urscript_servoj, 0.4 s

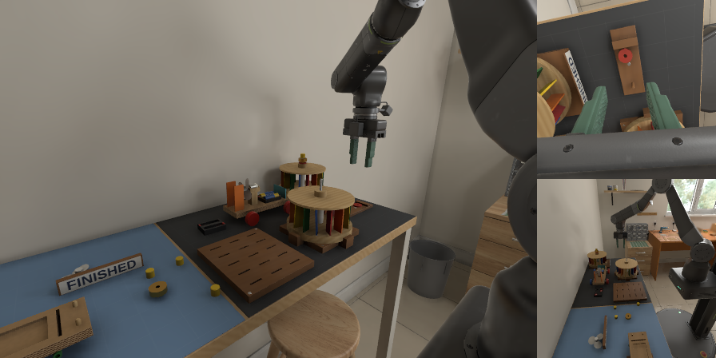R joints 31 46 70 0 65 64, 523 -353 950, 0 0 -100, -100 8 0, 42. Torso joints 458. Base. Camera 93 339 1117, 75 -60 -28, -63 -78 0
servoj([0.5390, 0.7984, 1.2164, 0.0019, 1.1271, 1.1161])
rq_move(158)
set_torso([0.458])
set_base([0.000, 0.000, 0.0000])

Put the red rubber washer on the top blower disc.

servoj([0.5494, 0.9457, 1.2457, -0.0034, 0.9500, 1.0120])
